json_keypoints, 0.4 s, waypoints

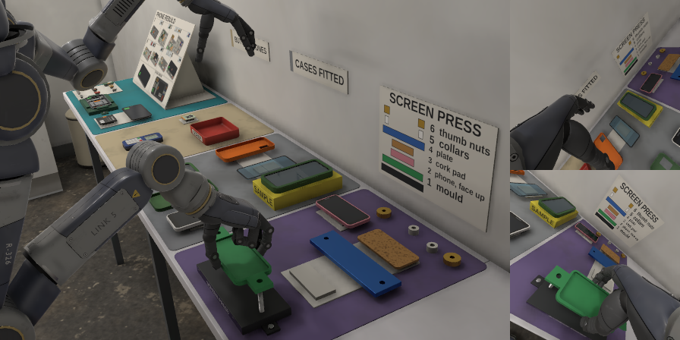R 374 -158 80, 0 -1 -100, 100 1 0, 63, tips 15 9 124, 23 86 125, 6 86 125, -10 42 56, -22 42 51. L 556 252 312, 0 -1 -100, -95 31 0, 96, tips 15 12 123, 21 -106 124, 4 -106 125, -13 -107 122, -28 -104 102. Base. Camera 107 -877 610, 36 82 -44, 89 -44 -9
{"right": {"points": [374.5, -157.2, 199.9, 333.1, -158.3, 80.0, 415.7, -157.3, 79.9], "thumb": [15.2, 8.7, 124.4], "index": [23.4, 86.2, 125.0], "middle": [6.4, 86.4, 125.1], "ring": [-10.0, 42.1, 55.9], "little": [-22.0, 42.4, 50.8]}, "left": {"points": [555.5, 252.4, 432.0, 500.5, 269.7, 311.9, 610.7, 233.5, 312.2], "thumb": [15.0, 12.0, 123.1], "index": [21.1, -105.6, 124.2], "middle": [4.0, -106.2, 125.3], "ring": [-12.6, -106.9, 121.5], "little": [-28.2, -104.4, 102.2]}, "base": [0.0, 0.0, 0.000]}

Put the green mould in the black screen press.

{"right": {"points": [372.8, -156.3, 195.9, 338.5, -157.3, 76.0, 406.7, -156.5, 75.9], "thumb": [16.9, 30.9, 121.4], "index": [22.5, 74.3, 124.3], "middle": [6.2, 75.6, 123.0], "ring": [-9.5, 40.9, 56.9], "little": [-21.7, 42.4, 50.7]}, "left": {"points": [555.0, 252.1, 432.2, 500.1, 269.5, 312.0, 610.3, 233.2, 312.5]}, "base": [0.3, 0.1, 0.000]}
